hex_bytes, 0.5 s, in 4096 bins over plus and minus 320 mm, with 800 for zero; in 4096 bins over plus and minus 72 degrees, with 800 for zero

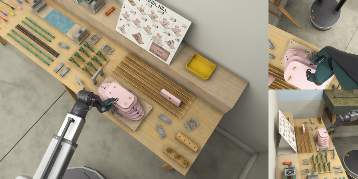R -121 1250 397, 70 53 47, -37 84 -41, 34, tips 15 23 122, 21 72 123, 4 72 123, -12 72 119, -27 75 107. Base. Camera 1386, 0 93 36, 100 0 0

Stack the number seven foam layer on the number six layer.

7FD8097FA800800800A2C8008008008008008008008008008008008008017F8800800800800
